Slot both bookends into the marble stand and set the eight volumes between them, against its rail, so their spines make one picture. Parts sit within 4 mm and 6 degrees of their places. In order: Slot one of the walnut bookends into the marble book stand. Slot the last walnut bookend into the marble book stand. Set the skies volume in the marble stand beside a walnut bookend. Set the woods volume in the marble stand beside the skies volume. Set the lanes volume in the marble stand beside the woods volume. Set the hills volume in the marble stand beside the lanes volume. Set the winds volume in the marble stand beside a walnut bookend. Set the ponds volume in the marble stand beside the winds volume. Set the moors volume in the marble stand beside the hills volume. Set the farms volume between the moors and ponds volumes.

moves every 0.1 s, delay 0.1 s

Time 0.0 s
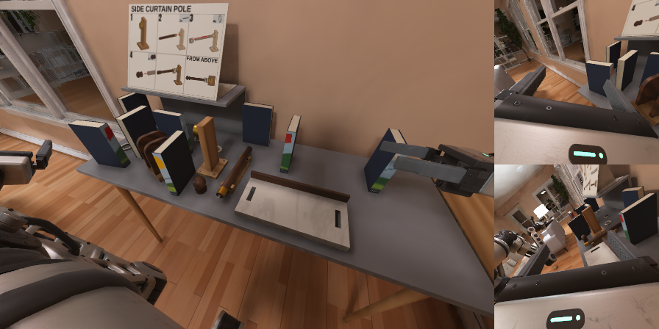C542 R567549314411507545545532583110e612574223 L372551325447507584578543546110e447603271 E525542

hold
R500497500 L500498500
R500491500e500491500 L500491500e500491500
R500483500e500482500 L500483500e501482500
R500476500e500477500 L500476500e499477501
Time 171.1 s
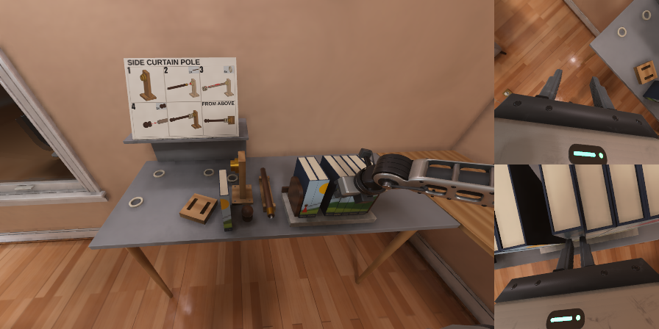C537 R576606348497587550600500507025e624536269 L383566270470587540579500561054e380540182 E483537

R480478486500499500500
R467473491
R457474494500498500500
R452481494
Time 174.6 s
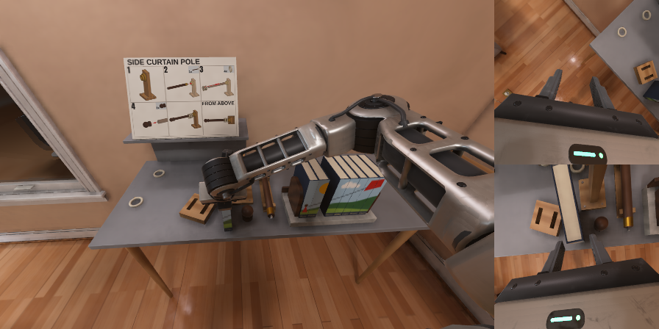C537 R483605340492586550599500517048e556534321 L383565270470587540579500561054e380540182 E483537

R498524514
R499514509
hold
hold
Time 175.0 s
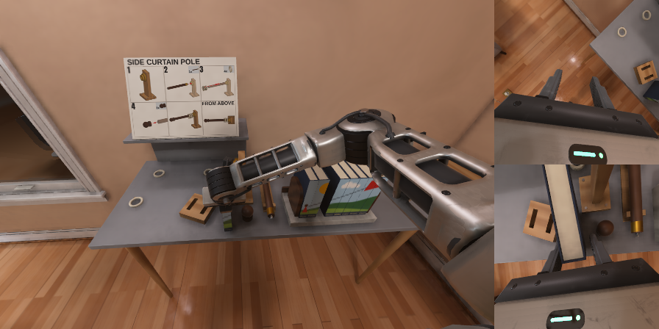C537 R483611344491586550598500517048e554538321 L383565270470587540579500561054e380540182 E483537

R500499500500500500460
R500500500500500500460
R500500500500500500460
R500500500500500500490
R500500500500500500490
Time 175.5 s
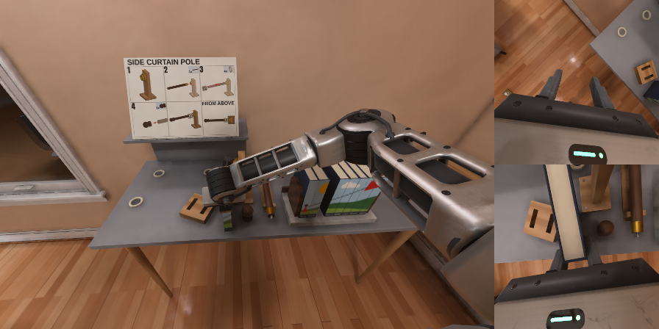C537 R483611344491586550598500517029e554538321 L383565270470587540579500561054e380540182 E483537

R500500500500500500490
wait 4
R500488500e500489501
R500475500 Le500500500
R499460501
R499450500
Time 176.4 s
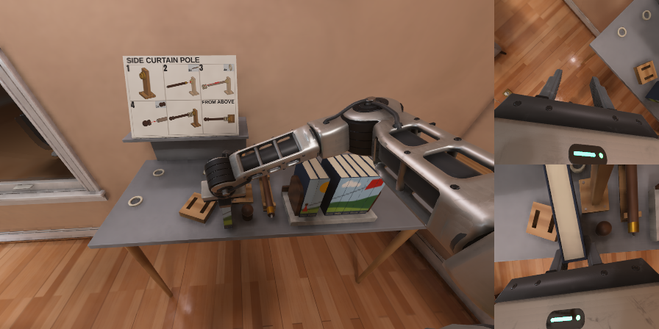C537 R483602344492587549598500517029e555531321 L383565270470587540579500561054e380539182 E483537

R500448500
R499448501
R500457500
R500467500
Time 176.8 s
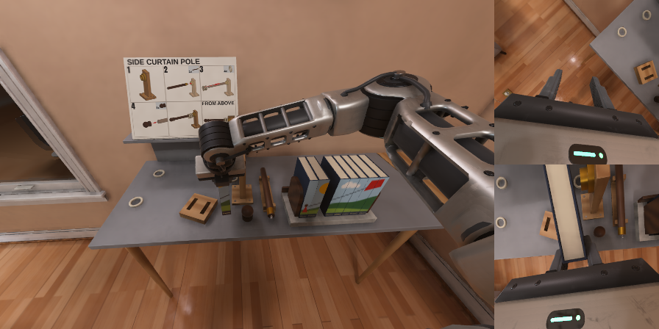C537 R483582343492587549598500517029e558521320 L383565270470587540579500561054e380540182 E483537

R500482500
hold
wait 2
R500498500502500500500
B496500496
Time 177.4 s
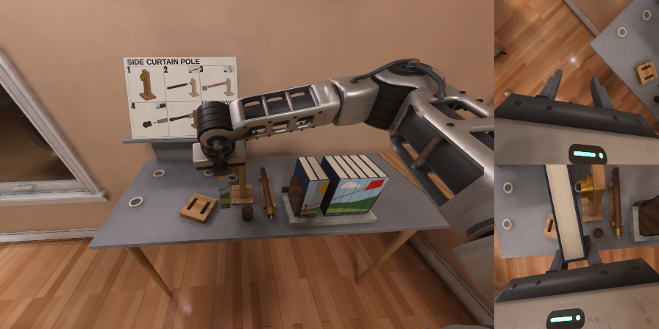C537 R483578344492587549598500517029e558519319 L383565270470587540579500561054e380540182 E483537

B484500484
B470501471
L502498498 B463501464
B467501469
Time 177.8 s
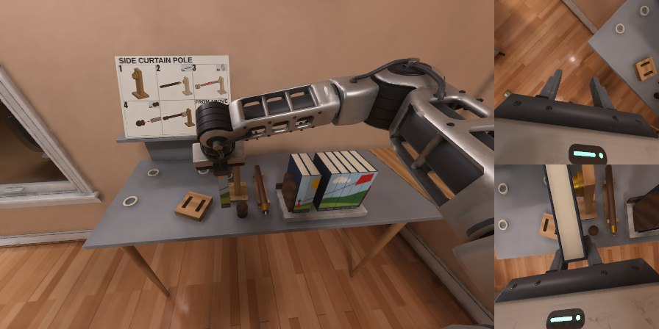C537 R483578344492587549598499517029e560519316 L383565270470587540579500561054e380539182 E483537

B482500483
L498502501
hold
hold
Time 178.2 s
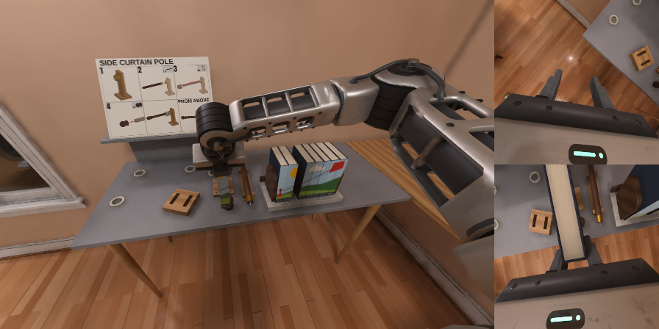C537 R483578344492587549598499517029e559519319 L383566270470587540579500561054e380539181 E483537

hold
hold
hold
R508488502
